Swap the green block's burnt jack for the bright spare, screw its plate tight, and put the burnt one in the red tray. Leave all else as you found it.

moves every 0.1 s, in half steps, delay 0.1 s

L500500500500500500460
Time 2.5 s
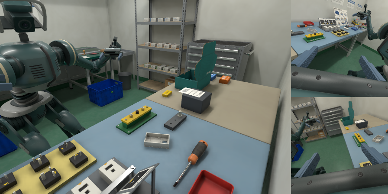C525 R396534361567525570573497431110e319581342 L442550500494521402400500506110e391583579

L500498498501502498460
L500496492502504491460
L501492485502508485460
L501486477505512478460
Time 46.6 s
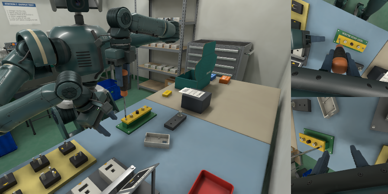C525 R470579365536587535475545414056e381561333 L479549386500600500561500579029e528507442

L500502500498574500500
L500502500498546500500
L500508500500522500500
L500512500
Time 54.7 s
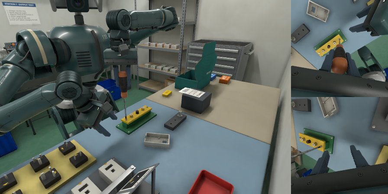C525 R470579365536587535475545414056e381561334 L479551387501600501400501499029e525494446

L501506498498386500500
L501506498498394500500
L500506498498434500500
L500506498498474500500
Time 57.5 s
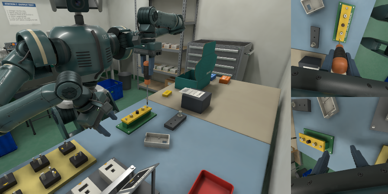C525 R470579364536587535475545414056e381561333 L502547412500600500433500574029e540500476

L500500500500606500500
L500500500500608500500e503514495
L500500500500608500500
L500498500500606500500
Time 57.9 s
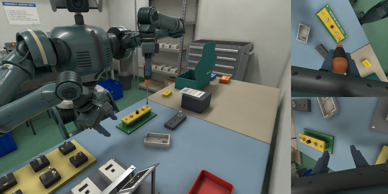C525 R470579365535587535475545415056e381561333 L502547412500600500506500600029e541504475

L500500500498606500500
L500500500498606500500e501510498
L500500502500606500500e499492504
L500498500500600500500
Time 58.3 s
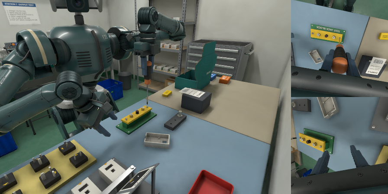C525 R470579365535587535475545414056e381561333 L502547412500600500576500565029e542508474

L500500500500564500500
hold
hold
hold
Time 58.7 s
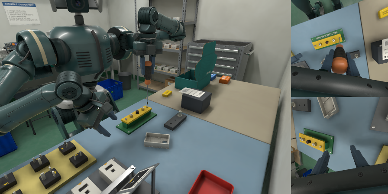C525 R470579365535587535475545415056e382561333 L502547412500600500595500532029e542508474

hold
L498506500
L498512500
L498514500500502500500
L500512500
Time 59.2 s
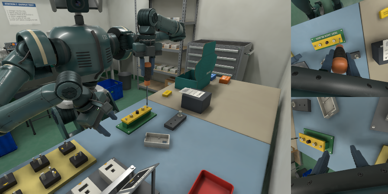C525 R470579365536587535475545414056e382561333 L501549412500600500595500532029e542509474

L500514502e501500504
L500516502
L500510500
hold
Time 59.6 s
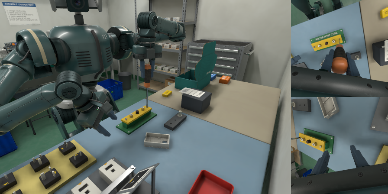C525 R469579365536587535475545414056e381561334 L501551412500600500595500532029e542509474

hold
L500508500500454500500
L500508500500408500500
L500508500500392500500
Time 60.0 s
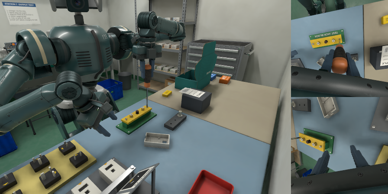C525 R469579365536587535475545414056e381561334 L501551412500600500590500544029e542509474

L500506500500392500500e498484507
L500506498500390500500
L500506498500390500500
L500506498500390500500e495480505
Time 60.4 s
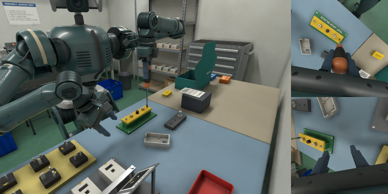C525 R469579365536587535475545414056e381561334 L501551413500600500521500598029e541506476

L500506498500390500500
L500506498500390500500
L500506498500388500500
L500506498498390500500
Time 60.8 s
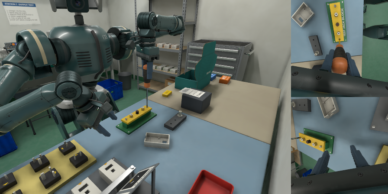C525 R470579365536587535475545414056e381561333 L501551412500600501443499582029e540502476

L500506498498390500500e494478508
L501506498498390500500
L501506496500390500500
L501506496500390498500
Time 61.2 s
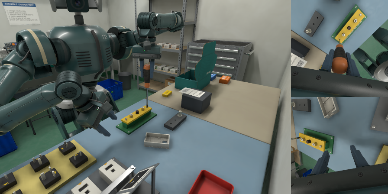C525 R470579365536587535475545414056e382561333 L501551413500600501403500525029e539497477

L500506498498390499500
L500506498498390499500e492476508
L501506498498390499500
L501506498498390499500
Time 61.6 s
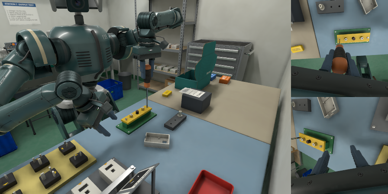C525 R470579365536587535475545414056e381561333 L501551413500600501421500438029e537493478

L501506498498390499500
L501506498500390498500e486472503
L501506498500390500500
L501504498498390500500
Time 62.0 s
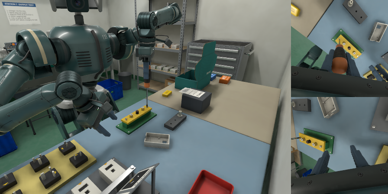C525 R469579365536587535475545414056e381561333 L501551413500600501490501400029e535488479

L501504498498400499500
L500496498500450498500
L500486498498510499500
L501486498498558499500
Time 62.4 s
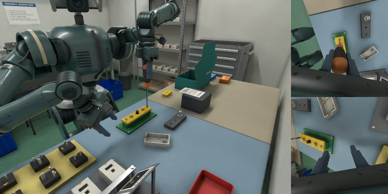C525 R470579364536587535475545415056e381561333 L501551412500600501540501408029e533483480

L500494500500588500500e510516498
L500500500500600500500
L500500500500602500500
L500500500500602500500
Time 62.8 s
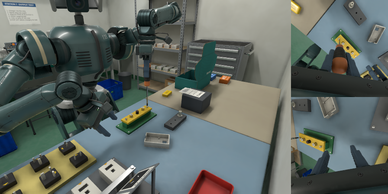C525 R470579364536587535475545415056e381561333 L501549412500600500477500403029e535487479

L500500500498602500500e510520498
L500500500498604500500
L500500500500604498500
L500500500500602498500
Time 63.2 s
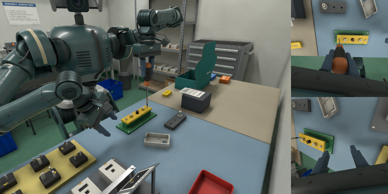C525 R470579365536587535475545414056e381561333 L501549412500600500421500439029e537492479

L500500500500602500500e507520496
L500500500500602500500
L500500500500604500500
L498500500500602500500e505516495
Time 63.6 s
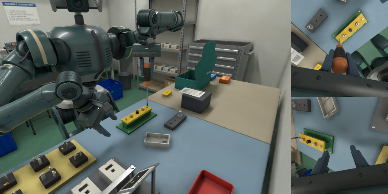C525 R470579365535587535475545415056e381561333 L501549412500600500401500511029e539496477

L500500500500602500500
L500500500498604500500
L500500500498604500500
L500500502500602500500e503514495
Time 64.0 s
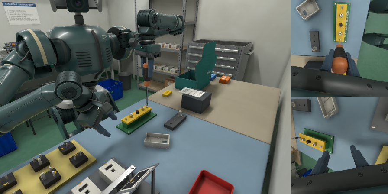C525 R470579365536587535475545415056e381561333 L501549412500600500437500577029e540501476

L499500502500602500500
L500500500500602500500
L500502500500604500500
L500502500500604500500e503514495
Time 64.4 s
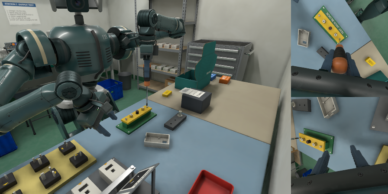C525 R470579365536587535475545414056e381561333 L501549412500600500517500598029e541505476

L500500500500604500500
L500500500500602500500
L500502500500598500500
L500502500498574500500
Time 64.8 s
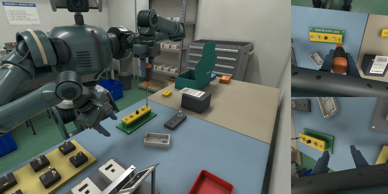C525 R470579365536587535475545414056e381561334 L501550412500600500581500559029e542509474

L500504502498544500500e501504504
L500510502500520500500
L500512500
L500508500
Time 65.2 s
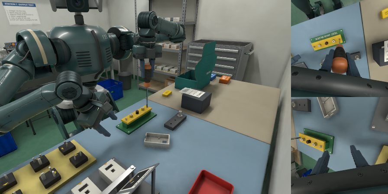C525 R470579365536587535475545415056e381561333 L501551412500600500595500532029e542511474

L500506500500500500500
hold
hold
L500506500500454500500
L500506500500410500500
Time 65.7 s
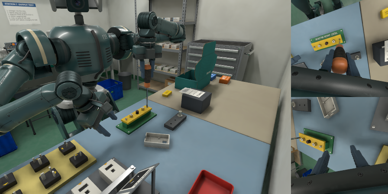C525 R470579365536587535475545414056e381561333 L501551412500600500593500536029e542511474

L500506500502392500500
L500506498502390500500e497480503
L500506498500388500500
L500506500500390500500
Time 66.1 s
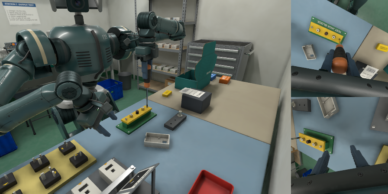C525 R470579365536587535475545414056e381561333 L501551412500600500541500591029e542508475

L500506500500390500500
L501506498500388500500
L500506498500388500500e495478505
L500506498500388500500
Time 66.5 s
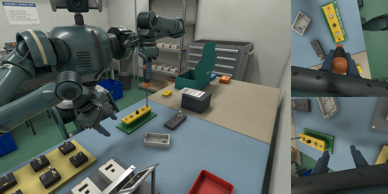C525 R469579365536587535475545414056e381561333 L501551412500600501461499592029e541505475

L500504498498390500500
L501504498498390500500
L501504498498388500500
L500504498500388500500e493478506
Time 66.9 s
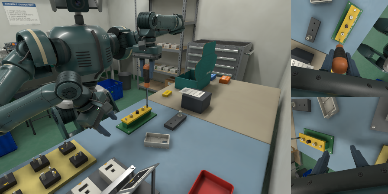C525 R470579365536587535475545414056e381561333 L501551413500600501406500535029e540500477

L500504498500390498500
L500504498500388498500
L501504498498388499500
L501504498498390500500
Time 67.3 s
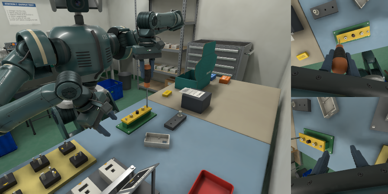C525 R469579365536587535475545414056e381561333 L501551413500600501406500465029e538496477

L501504498498390500500e492478508
L501504498500388498500
L501504498500388498500
L501504498500388498500
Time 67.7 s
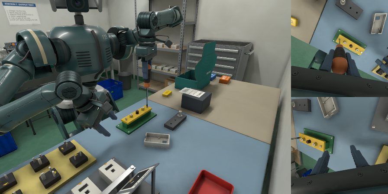C525 R470579365536587535475545414056e381561333 L501551413500600501460501408029e537491478

L501504498498388499500e487472505
L501502498498398499500
L501494498498450499500
L501486498498510500500
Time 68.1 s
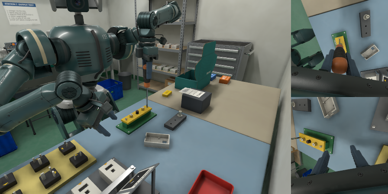C525 R470579365536587535475545414056e381561334 L501551413500600501538501407029e534486479

L501486498498558500500
L500494500500588500500
L500500500500600498500e510518498
L500500500498602499500
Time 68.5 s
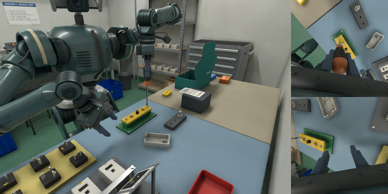C525 R470579365535587535475545415056e381561334 L502549412500600500495500400029e535488479

L500500502500602500500
L500500500500602500500
L500500500500604500500e507520496
L500500500500604500500
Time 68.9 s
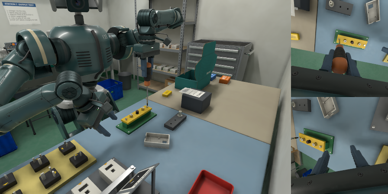C525 R470579364536587535475545414056e381561333 L501549412500600500427500431029e537493478

L500500500500602500500
L500500500498602500500
L498500500498604500500e505516497
L500500500500602500500
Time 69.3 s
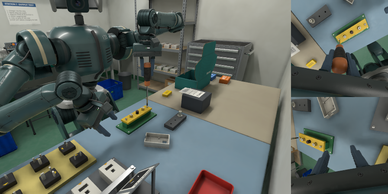C525 R470579364536587535475545414056e382561333 L501549412500600500400500502029e539498477

L500500500500602500500
L500500500500602500500
L500500502498602500500e503516497
L498500500498604500500
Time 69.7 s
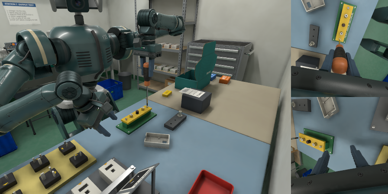C525 R470579365536587535475545414056e381561333 L501549412500600500429500570029e540502476

L498500500500604500500
L500500500500602500500
L502500500500602500500e503514497
L500502500498604500500
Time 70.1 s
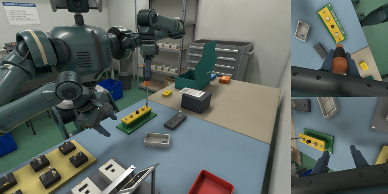C525 R470579365536587535475545415056e382561333 L501549412500600500498500600029e541506475

L500500500498604500500
L500500502500602498500
L500500500500602498500e503514495
L500502500500598500500e500498500
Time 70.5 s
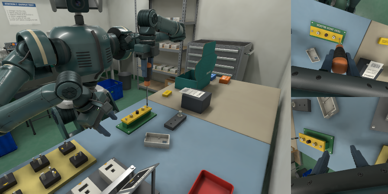C525 R470579365535587535475545415056e382561333 L501549412500600500561500579029e542510474

L500502500500574500500e499486506
L500504500500546500500
L500510500500522500500
L500514500
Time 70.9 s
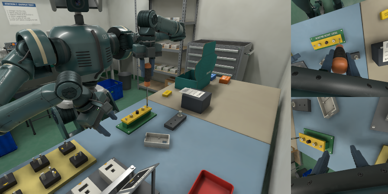C525 R470579365536587535475545414056e381561334 L501550412500600500594500535029e542509474

hold
hold
hold
L500506500500454500500e499492504
L500504500500410500500
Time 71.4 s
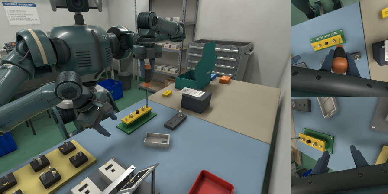C525 R470579365536587535475545414056e381561334 L501551412500600500595500532029e542510474

L500504500500392500500
L500504500500390500500e498484507
L500504498500388500500
L500504498500388500500
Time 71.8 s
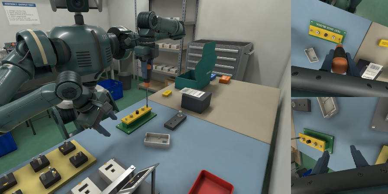C525 R470579365536587535475545414056e381561333 L501551413500600500550500587029e541506475

L500504498500390500500e495478505
L500504498500388500500
L500504498498388500500
L500504498498390500500
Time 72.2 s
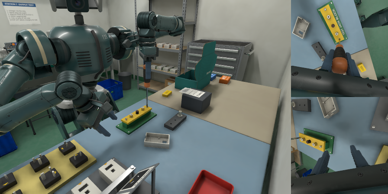C525 R470579365536587535475545414056e381561333 L501551413500600501481499598029e540502476

L501504498498390500500e494480508
L501504498498388500500
L500504498498388500500
L500504498500388498500
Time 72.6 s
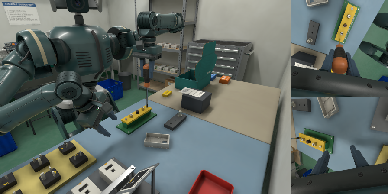C525 R469579365536587535475545414056e381561333 L501551413500600501411499545029e539498477

L501504496500388498500e493476504
L501504498498388500500
L501504498498390499500
L501504498498390499500
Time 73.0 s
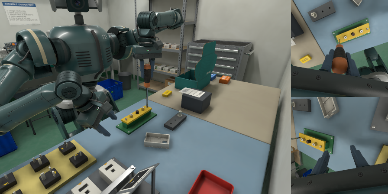C525 R470579365536587535475545414056e381561333 L501551413500600501406500465029e538493478

L501504498500390498500e486472503
L501504498500388498500
L501504498500388498500
L501504498498388499500
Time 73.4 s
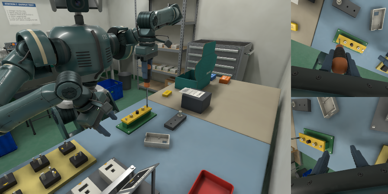C525 R469579365536587535475545414056e381561333 L501551413500600501461501408029e535488479

L501504498498388499500
L501502498500400498500e484472504
L501494498498450499500
L501486498498508499500
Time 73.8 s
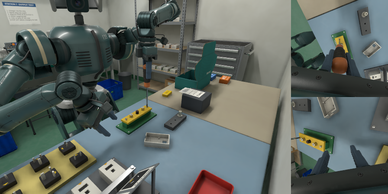C525 R470579365536587535475545414056e381561333 L501551413500600501537501407029e532483479

L502486500498558499500
L500494500500588500500
L500500500500600500500
L500500500500602500500e512520497
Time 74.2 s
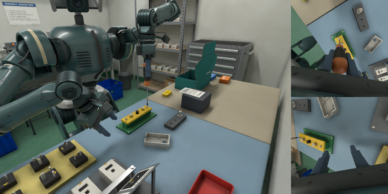C525 R470579365536587535475545414056e381561333 L502549412500600500505500400029e534485480

L500500500500602500500
L500500500498602500500
L500500500498604500500
L500500500500604500500e510520498
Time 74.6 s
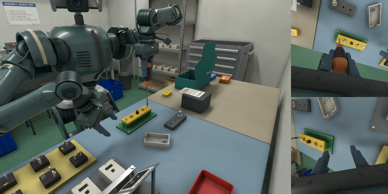C525 R470579365536587535475545414056e381561333 L501549412500600500435500424029e536490479

L498500500500602498500
L498500500500602498500
L500500500500602500500
L500500500500602502500e505516495
